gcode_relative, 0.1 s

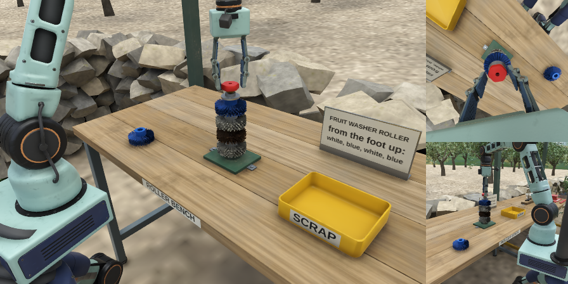R 493 -196 255, 0 0 -100, -65 76 0, 57. Base. Camera -227 -634 523, 72 51 -48, 55 -83 -5

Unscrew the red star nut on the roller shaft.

G91 G1 X0.0 Y0.0 Z0.0 A0.0 B0.0 C-5.3 S34.4
